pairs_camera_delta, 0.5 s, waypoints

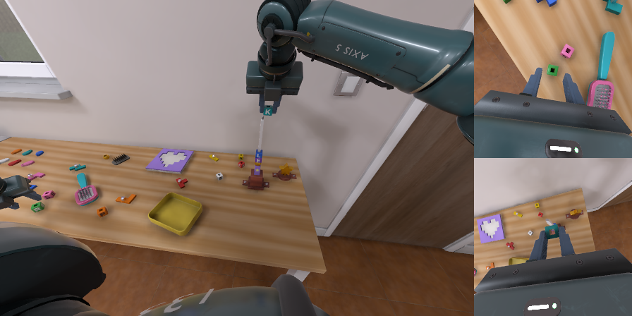R 85 -136 426, 8 36 93, 99 8 -12, 23. L -706 144 528, -29 49 82, 77 -39 50, 42. Base. Head 16 38. Camera 497, 0 -79 -61

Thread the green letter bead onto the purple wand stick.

R: position x=-5 y=-12 z=+33 rotation rx=-1.1 ry=+0.3 rz=-0.3 grip=-4 | L: position x=-8 y=+22 z=+30 rotation rx=+0.0 ry=-0.3 rz=+0.3 | base forward=+0 left=+0 turn_left=+0.0
